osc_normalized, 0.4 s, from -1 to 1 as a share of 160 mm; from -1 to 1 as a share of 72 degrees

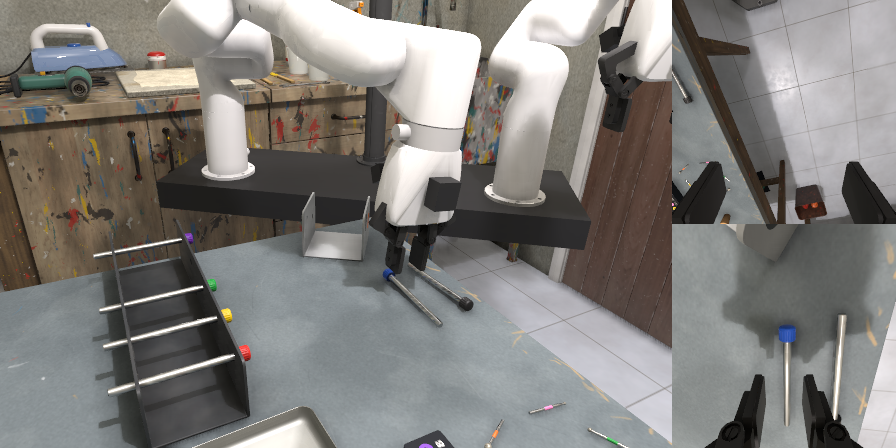R 520 130 64, 7 -10 -99, -61 79 -12, 31. L 449 406 247, 0 0 -100, -40 92 0, 89. Camera 1122 154 389, -88 -18 -43, -21 98 1

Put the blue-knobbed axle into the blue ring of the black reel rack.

[0.002, -0.006, -0.097, 0.000, 0.000, 0.000, 0.31, 0.001, -0.001, 0.000, 0.000, 0.000, 0.000, -1.00]
